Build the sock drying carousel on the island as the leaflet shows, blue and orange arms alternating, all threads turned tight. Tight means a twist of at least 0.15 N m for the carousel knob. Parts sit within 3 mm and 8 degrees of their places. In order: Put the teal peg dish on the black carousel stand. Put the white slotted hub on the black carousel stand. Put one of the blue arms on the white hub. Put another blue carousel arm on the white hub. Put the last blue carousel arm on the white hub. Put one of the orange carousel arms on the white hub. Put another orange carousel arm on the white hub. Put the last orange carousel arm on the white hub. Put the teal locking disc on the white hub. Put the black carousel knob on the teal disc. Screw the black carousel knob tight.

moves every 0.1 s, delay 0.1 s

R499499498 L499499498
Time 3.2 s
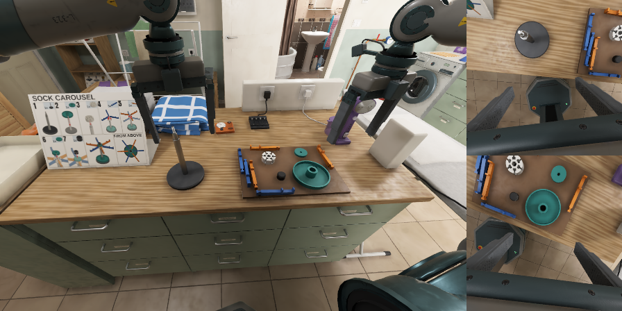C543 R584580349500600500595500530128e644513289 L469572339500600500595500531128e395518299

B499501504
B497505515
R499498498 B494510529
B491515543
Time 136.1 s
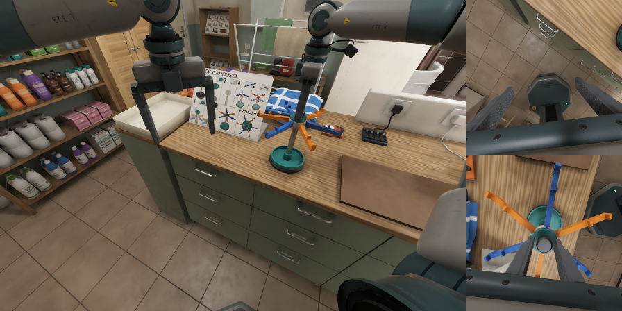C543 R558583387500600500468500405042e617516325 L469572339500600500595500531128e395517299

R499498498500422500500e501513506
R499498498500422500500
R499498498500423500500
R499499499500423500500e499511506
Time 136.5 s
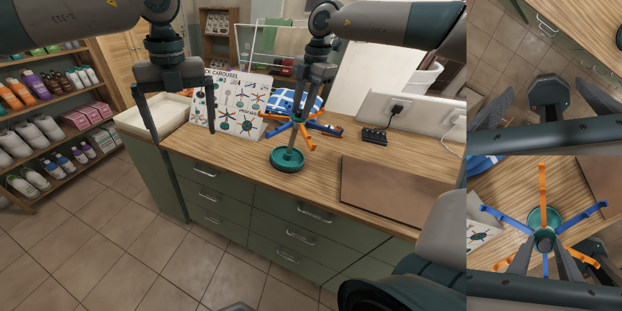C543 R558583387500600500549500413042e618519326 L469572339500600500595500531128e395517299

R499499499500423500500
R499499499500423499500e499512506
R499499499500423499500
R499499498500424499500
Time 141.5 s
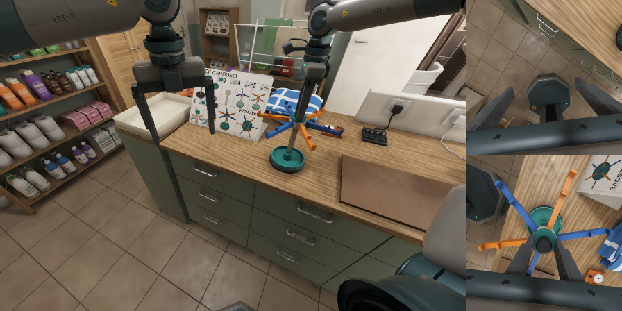C543 R558583387500600500521500598042e608497319 L469572339500600500595500531128e395517299

R500499499500455500500e507515507
R499499498500436500500
R499499498500427500500e511522509
R500499498501424500500
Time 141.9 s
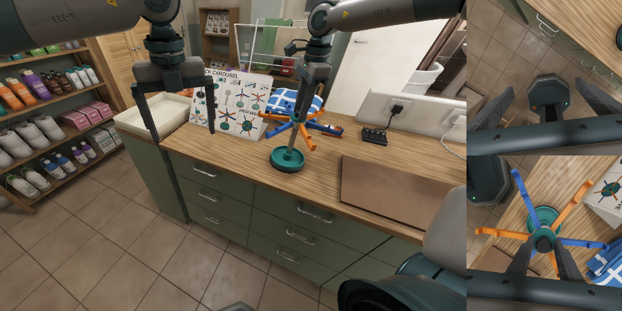C543 R558583387500600500485500599042e610500320 L469572339500600500595500531128e395517299

R500499498501424500500
R500499498500423500500e508520508
R499498499500423500500
R499499499500423500500
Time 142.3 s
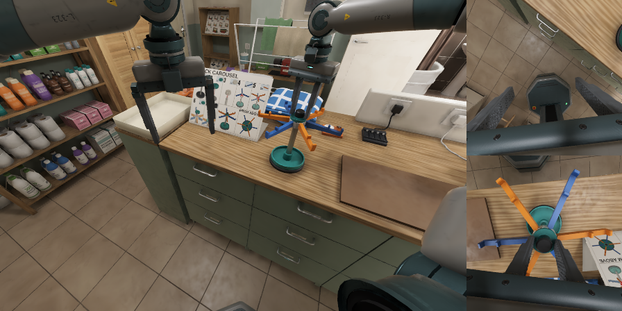C543 R558583387500600500417500556042e613506322 L469572339500600500595500531128e395517299

R499499499500423500500e505518508
R499499498500423500500
R500499498500423500500
R499499498500423500500e504515506
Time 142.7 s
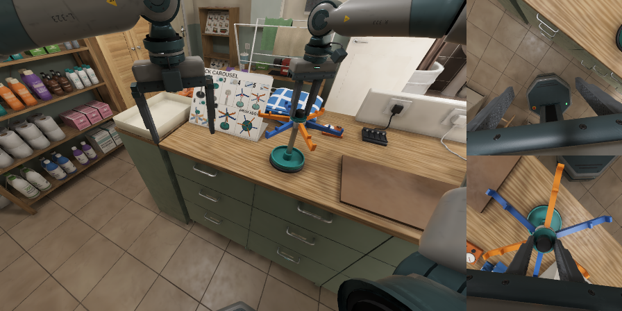C543 R558583387500600500403500476042e616511324 L469572339500600500595500531128e395517299

R499499499500422500500
R499499499500422500500e503516507
R500499499500423500500
R500499498500423500500
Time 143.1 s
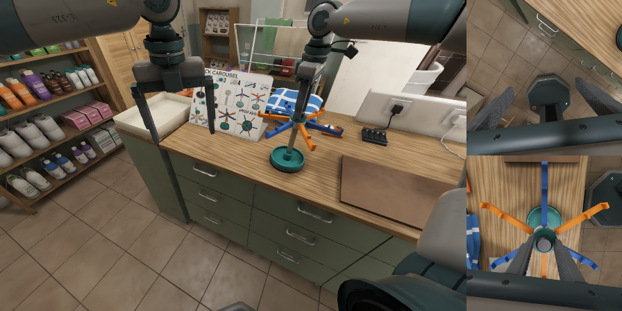C543 R558583387500600500453500412042e617516325 L469572339500600500595500531128e395517299

R499498498500423500500e501513506
R499498498500423500500
R499499498500423500500
R499499499500423500500e500512506
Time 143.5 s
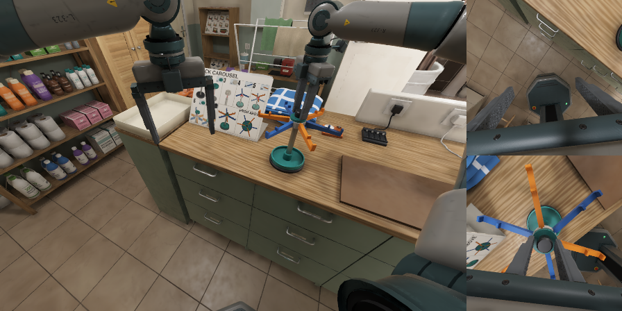C543 R558583387500600500534500406042e618520326 L469572339500600500595500531128e395517299

R499499499500422500500
R500499499500422500500
R499499498500422500500e499509505
R499498498500423500500
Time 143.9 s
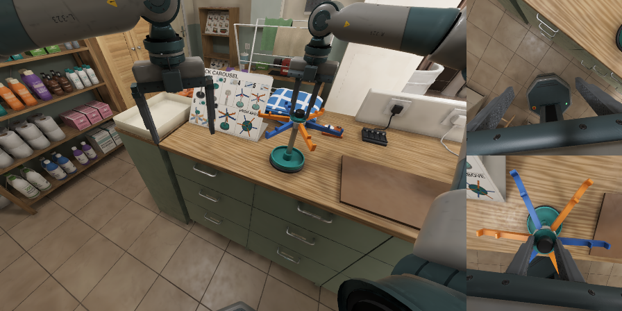C543 R558583387500600500593500462042e619523327 L469572339500600500595500531128e395517299

R499499498500427499500e499510505
R500498499500446500500
hold
R500499499500486500500
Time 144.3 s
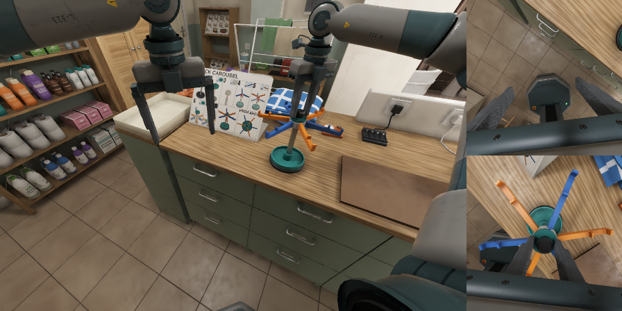C543 R558583387500600500592500538042e619525328 L469572339500600500595500531128e395517299

R499499498500495500460
R499499498501498500460
R499498498501500500460
hold
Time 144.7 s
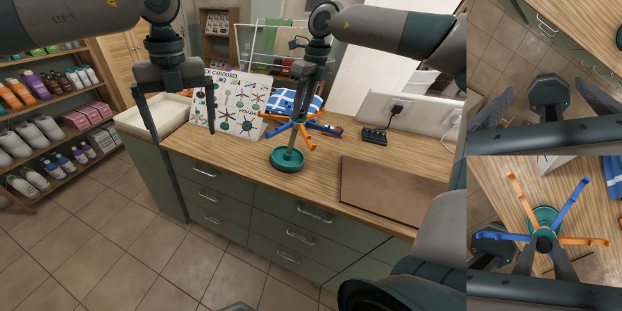C543 R558583387500600500587500549031e619526328 L469572339500600500595500531128e395517299

hold
hold
R499498498500523499500
R499498498500547499500
R499498498500565499500
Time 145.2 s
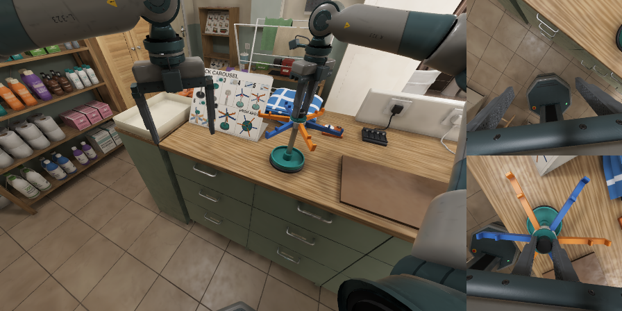C543 R558583387500600500589501545031e620526328 L469572339500600500595500531128e395517298

R499498498500573499500
R499498498500576499500e495489499
R499498498500577499500
R499498498500577499500
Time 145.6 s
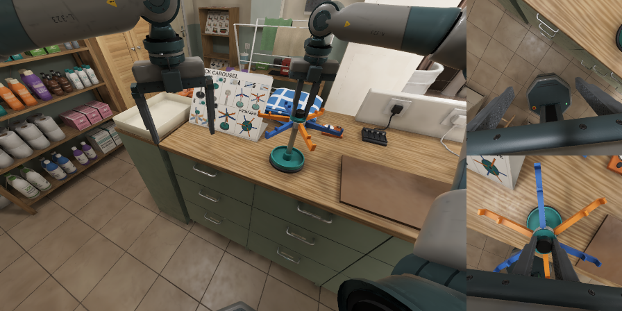C543 R558583387499600500596501473031e619522327 L469572339500600500595500531128e395517299

R498498498500577499500e493490500
R498498498500577500500
R498498498500577500500
R498498499500577500500e493489499
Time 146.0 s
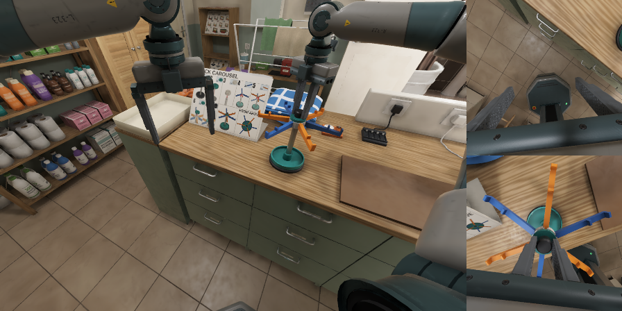C543 R558583387500600500545500411031e618518326 L469572339500600500595500531128e395517299

R498498499500578500500
R498498499500578500500
R498498499500578500500e492487499
R498498499500577500500
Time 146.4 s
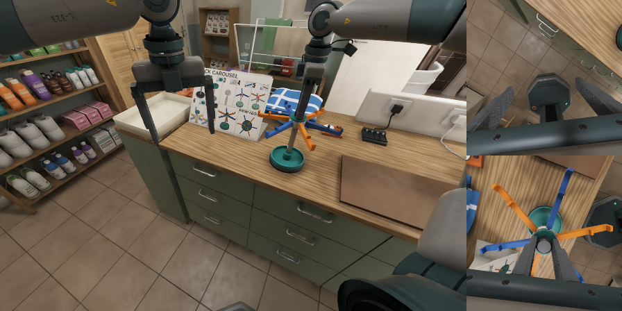C543 R558583387500600500464500407031e617514325 L469572339500600500595500531128e395517299

R498498500500577500500e492488499
R498498500500577500500
R498498500500578500500
R498498500500578500500e490485498
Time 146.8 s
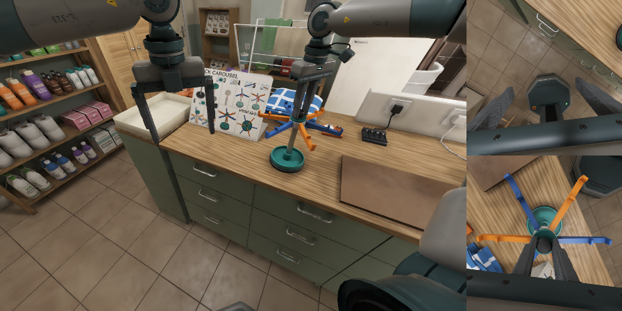C543 R558583387500600500407500464031e615510323 L469572339500600500595500531128e395517299

R498498500501578500500
R499498500501577500500
R499497500501577500500e487483496
R499497500501577500500
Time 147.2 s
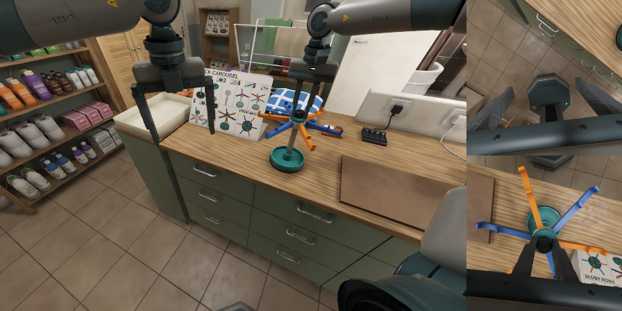C543 R558584386500600499411500546031e612505322 L469572339500600500595500531128e395517299

R499497500501576500500
R499497500501571500500e487485498
R499497500501563500500
R500497500501549500500e491492500
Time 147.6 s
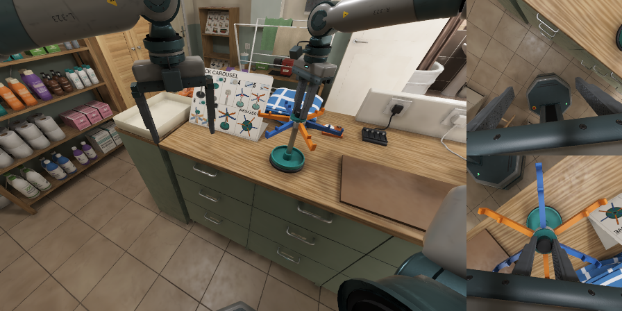C543 R558583386500600499472500596031e609499320 L469572339500600500595500531128e395517299

R500497499501536499511
R500497499501522499500
hold
hold
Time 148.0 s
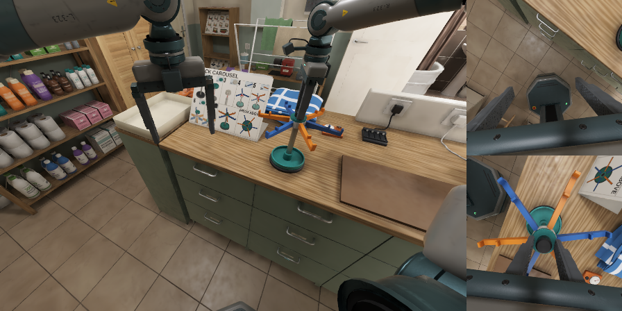C543 R558583387500600500518500598042e607496319 L469572339500600500595500531128e395517299

R499499498500498500500
R499499499500477500500
R499499499500454500500e509516508
R500499499500436500500
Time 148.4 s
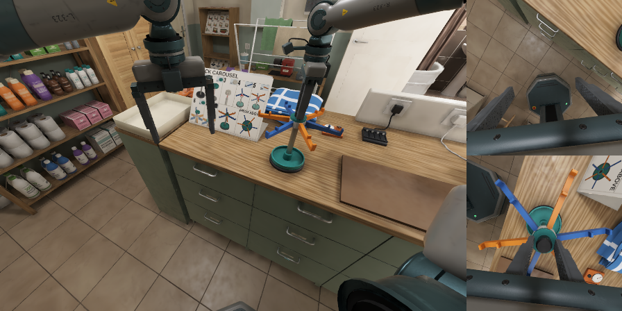C543 R558583387500600500516500599042e607496319 L469572339500600500595500531128e395517299

R500499499500428500500e514524510
R500499498500425500500
R499499498500424500500
R499499498500423500500e508521509
